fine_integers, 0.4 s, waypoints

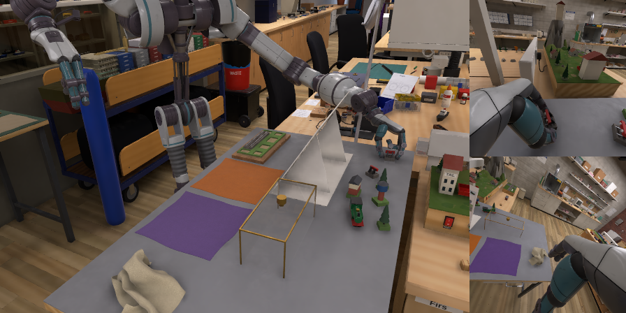R 545 -630 1254, 0 0 -100, 100 0 0, 119, tips 21 -14 152, 30 130 154, 6 130 155. L 861 413 870, 34 -47 -82, -81 -58 0, 21, tips 21 -29 153, 22 -88 154, 9 -54 91. Base. Camera 1547 -832 1506, -73 52 -44, 59 80 -3
54462,-62985,125405,22191,22205,10,11900,2127,-1357,15191,2995,12958,15361,574,13026,15452,86097,41304,87049,24517,-12590,7779,2128,2148,-2907,15314,2223,-8762,15439,859,-5388,9091,0,0,0

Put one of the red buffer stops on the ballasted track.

54527,-62937,125295,22192,22206,6,11900,2125,-1353,15192,2996,12954,15362,572,13023,15453,86106,41293,87094,24505,-12623,7804,319,2148,-3807,15114,2323,-7862,15239,864,-5446,8429,-59,-53,-3
